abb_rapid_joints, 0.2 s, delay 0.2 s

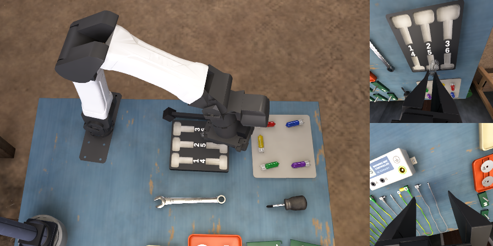R joints 0 26 75 81 90 1, 397 -296 115, -2 0 -100, 1 100 0, 75. L joints 2 4 114 48 88 -11, 360 289 59, 24 -5 -97, 23 97 1, 13. Camera 346 -56 989, -7 37 -93, 99 16 -1
T_ROB_R: MoveAbsJ [0.5,25.7,74.6,80.9,89.9,1.2], vmax, fine, tool0;
T_ROB_R: g_MoveTo 75.0;
T_ROB_L: MoveAbsJ [2.5,3.9,114.1,47.9,87.8,-10.8], vmax, fine, tool0;
T_ROB_L: g_MoveTo 12.7;

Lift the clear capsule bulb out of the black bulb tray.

T_ROB_L: MoveAbsJ [4.0,1.6,115.1,54.3,81.4,-40.2], vmax, fine, tool0;
T_ROB_L: g_MoveTo 11.3;
